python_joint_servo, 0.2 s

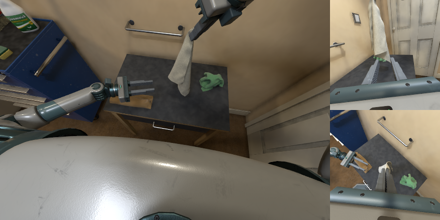R joints 99 33 -76 128 84 -81 59, 530 -27 1197, 37 35 -86, 62 -78 -6, 2. L joints 9 58 -42 116 142 -24 -98, 478 139 937, 35 -93 -12, -93 -36 0, 40. Torso joints 769. Base. Camera 114 10 1471, 41 6 -91, 15 -99 0
right.servo_j([1.734, 0.584, -1.329, 2.226, 1.462, -1.420, 1.028])
right.gripper.move(0.002)
left.servo_j([0.160, 1.015, -0.731, 2.032, 2.483, -0.424, -1.710])
left.gripper.move(0.040)
torso.move(0.769)
base.move(0.000, 0.000, 0.000)

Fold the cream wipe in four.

right.servo_j([1.758, 0.526, -1.351, 2.227, 1.421, -1.477, 1.237])
right.gripper.move(0.004)
left.servo_j([0.056, 0.998, -0.645, 2.075, 2.456, -0.372, -1.713])
